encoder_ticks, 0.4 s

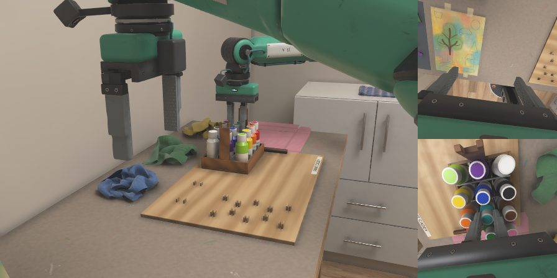R joints 112 44 -103 96 -75 91 -40, 607 -242 931, 0 0 -100, 100 0 0, 22. L joints 152 57 -130 96 121 -102 31, 509 408 1100, 0 0 -100, 0 -100 0, 110. Torso joints 464. Base. Camera 264 827 1242, 35 -89 -30, -93 -37 -1
3318,2551,877,3141,1199,3078,1594,22,3776,2701,573,3144,3425,883,2403,110,464,0,0,2048

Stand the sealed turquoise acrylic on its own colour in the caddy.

3318,2551,877,3141,1199,3079,1594,37,3776,2701,573,3144,3425,883,2403,110,464,0,0,2048
